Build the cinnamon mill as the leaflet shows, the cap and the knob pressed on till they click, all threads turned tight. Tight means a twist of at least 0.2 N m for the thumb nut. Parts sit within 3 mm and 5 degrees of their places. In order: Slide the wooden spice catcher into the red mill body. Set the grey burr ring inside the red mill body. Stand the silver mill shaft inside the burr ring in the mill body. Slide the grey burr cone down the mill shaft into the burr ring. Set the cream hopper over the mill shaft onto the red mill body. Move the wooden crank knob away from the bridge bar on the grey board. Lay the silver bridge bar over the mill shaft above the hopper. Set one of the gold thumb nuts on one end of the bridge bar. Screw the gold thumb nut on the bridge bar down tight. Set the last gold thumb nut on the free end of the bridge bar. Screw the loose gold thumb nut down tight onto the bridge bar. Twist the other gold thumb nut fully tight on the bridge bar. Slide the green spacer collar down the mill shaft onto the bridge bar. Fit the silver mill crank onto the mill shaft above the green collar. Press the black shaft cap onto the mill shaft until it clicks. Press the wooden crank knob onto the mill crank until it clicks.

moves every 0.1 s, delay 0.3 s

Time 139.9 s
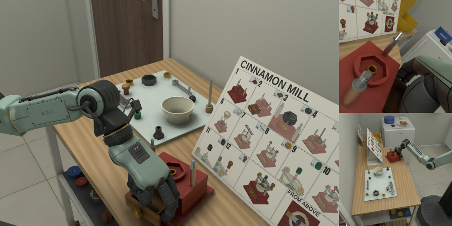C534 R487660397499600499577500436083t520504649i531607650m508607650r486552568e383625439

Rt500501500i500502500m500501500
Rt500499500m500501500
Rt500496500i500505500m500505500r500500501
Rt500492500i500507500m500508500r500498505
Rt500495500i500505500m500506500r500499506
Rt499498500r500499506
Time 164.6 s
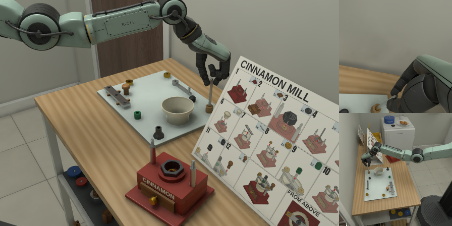C534 R530638499500600500600500506000t520544649i522570650m508552590r487548579e416586476

Rt502521492i503481492r500500496
Rt502519492m500500496r500500496
R500495500t503520492i504480492m500500496r500500497
R500486500m500500496r500500497
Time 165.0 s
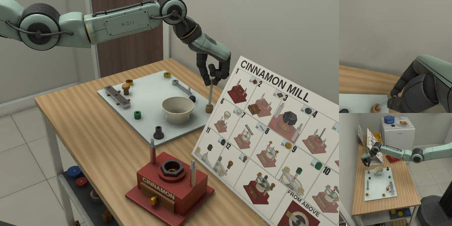C534 R530638499500600500600500506000t519547649i522569650m508552588r487549578e416586476

R499476496500499500500m500500496r500501497
R496470490
R492468480500498500500m500500496r500501497
R488469468500497500500
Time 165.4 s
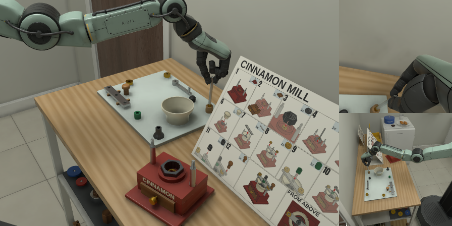C534 R530635499500600500600500506000t519547648i523568650m508553583r487549573e416586476

R486471459500496501500t504519493m500501497r500501497
R485472457500496501500
R484475456500496501500
R483479455500495501500t505519493m500501499r500501499
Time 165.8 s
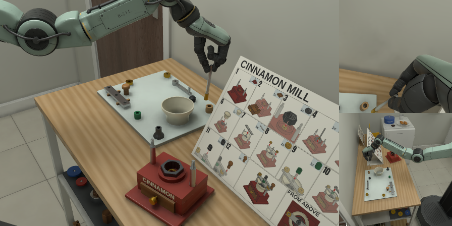C534 R527621490501600500600499509000t519548648i524568650m508553578r487550570e415589471

R483485453500495501500
R482491451500495501500
R482496450500495501500
R482498449500495501500
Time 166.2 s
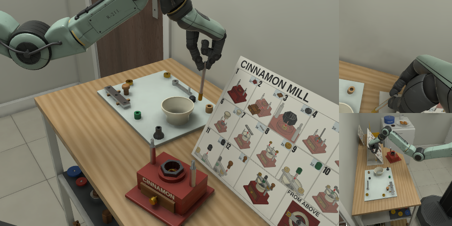C534 R520610471501600500599499516000t519548648i524568650m508554576r487551568e414593460

R482499449500495501500
R482499450500495501500
R482498451500496501500
R482497451500496501500
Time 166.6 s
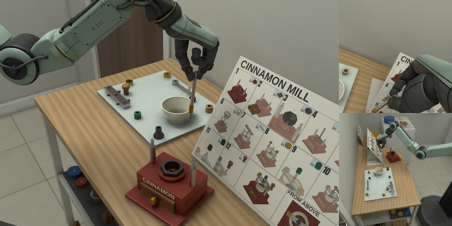C534 R513607449501600500597499523000t519547648i524568650m508555576r487551567e412596446

R483499452500495500500t505519493
R484503455500495500500
R487512466
R493523483500499501500
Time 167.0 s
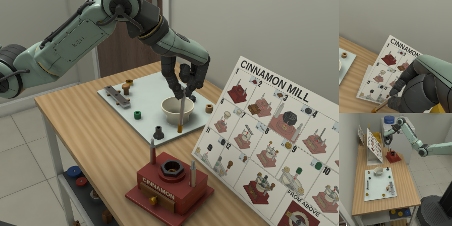C534 R506607429500600500596500529000t519547648i524568650m508555576r487551567e408596433

R498527495t506519493
R500523500
R500515500
R500506500
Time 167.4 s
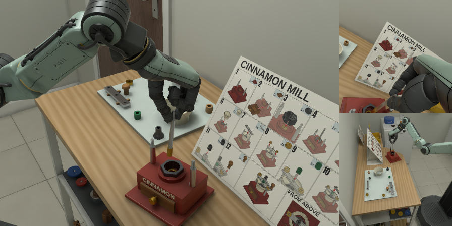C534 R500612412500600501594500535000t520547648i524568650m508555576r487551567e404598425

R499501500
hold
hold
R500500500500502499500
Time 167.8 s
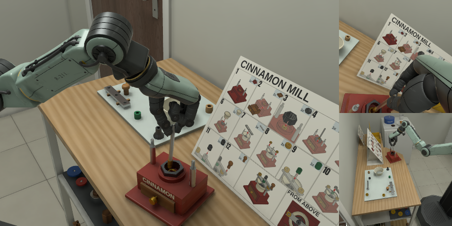C534 R500619411500600500594500535000t521547648i524568650m508555576r487551567e403601425

R499502500500506497500
R499503499500509496500
R499503499500510497500
R499503500500507498500
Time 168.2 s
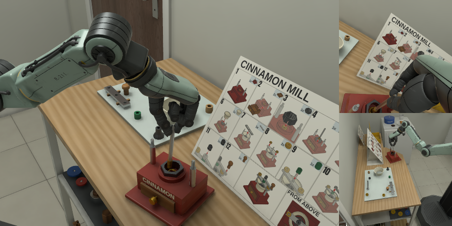C534 R500619411500600500594500534000t521547648i524568650m508555576r487551567e402602426

R500504500
R500504500
R500503500
R500503500
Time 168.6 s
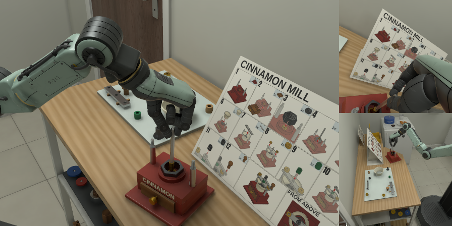C534 R500621411504600500598496522000t521547648i524568650m508555576r487551567e399607428

R499504500
R499505500
R500505500
R500505500
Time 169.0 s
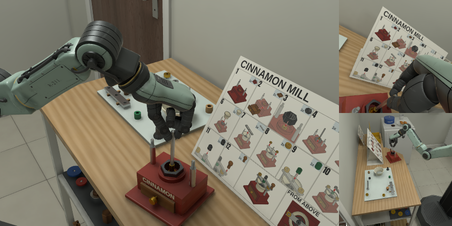C534 R500623411505600500598495521000t521547648i524568650m508555576r487551567e398608428

R499505500
R499505500
R500505500
R500505500
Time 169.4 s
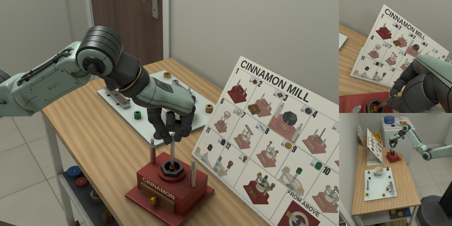C534 R500625411505600500598495521000t521547648i524568650m508555576r487551567e397609428

R500505500
R500504500
Rt506520493
R499501501500501500500
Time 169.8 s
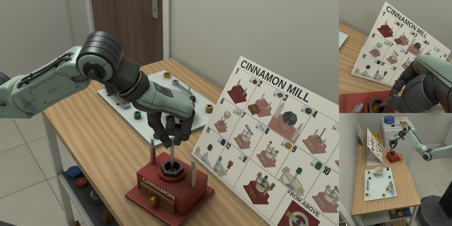C534 R499628411505600500598495521000t521547648i524568650m508555576r487551567e397610429

hold
hold
Rt502510497i500490497
Rt499500500i500499500
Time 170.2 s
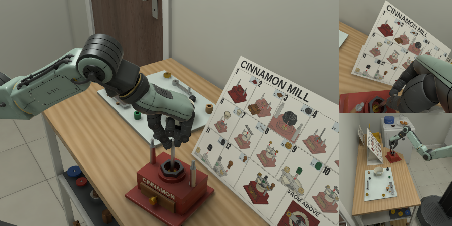C534 R499629411505600500598495520000t522547649i524568650m508555576r487551567e396610429

Rt500499500i500501500
R500501500
Rt501500500i500501500
Rt501499500
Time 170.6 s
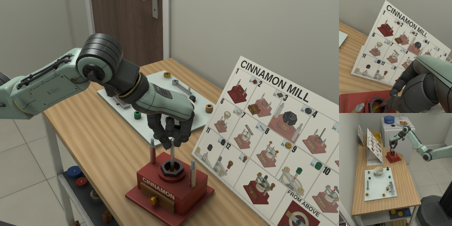C534 R499628411505600500598495520000t521547649i523569650m508555576r487551567e396610429

Rt501495499i500504499m500500501r500500501
Rt499490499i498508499m500499506r500498506
Rt499492500i498506500m500500507r500497508
Rt498496500i498502500m500500507r500498508
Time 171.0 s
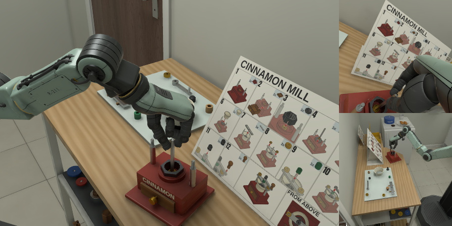C534 R499629411505600500598495520000t521544649i524571651m508555576r487551567e396611429

R500499500i499499500m500500504r500499506
Rt499500500m500500503r500500504
R500496500m500500503
R500492500
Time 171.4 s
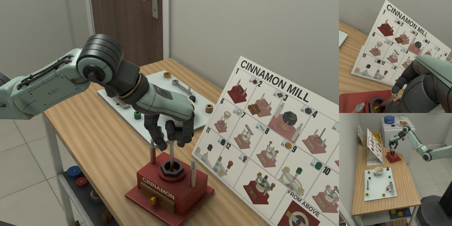C534 R499629411505600500598495520010t520536648i521577650m508554584r487549576e396611429

R500485500m500500502
R500479500m500499502
R500479500
R500484500
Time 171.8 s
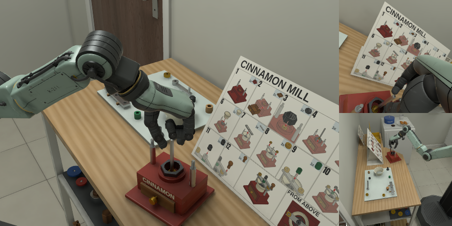C534 R499626411505600500598495520010t520536648i521576650m508554587r487549579e397610429

R500490500m500500501
hold
hold
hold
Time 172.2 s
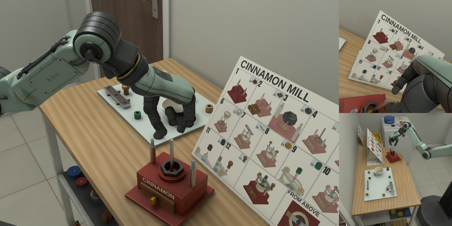C534 R499618411505600500598495520009t520536648i521576650m508553589r487549579e399607428

Rt500499501i500502501m500500501
Rt499489503i500513503m499501511
Rt499472503i501530503m498514538
Rt500461499i505538499m498545554
Rt501464496i509532496m501567543
Ri508518496m502549518
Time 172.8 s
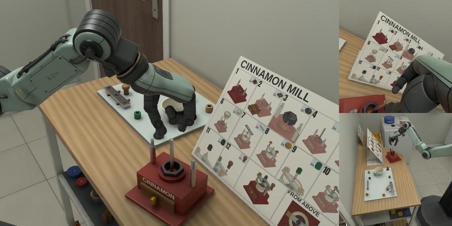C534 R499618411505600500598495520011t520535649i521578651m508553591r487549579e399606428

Rm502529502
hold
hold
Rm500502500
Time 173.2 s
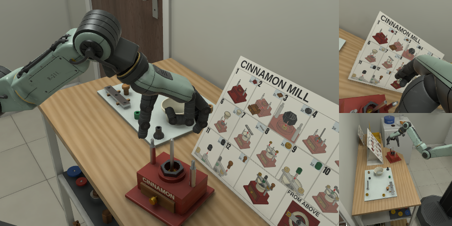C534 R499618411505600500598495520110t520490648i529623650m507614650r487549579e399606428

R499501504500501500500t500503501i500500499m500496500
R498504512500503500500t500506501i500496499m500492500
R497508522500507500500t500509501i501494499m500489500
R495511533500510501500t500510500i501494498m500489500
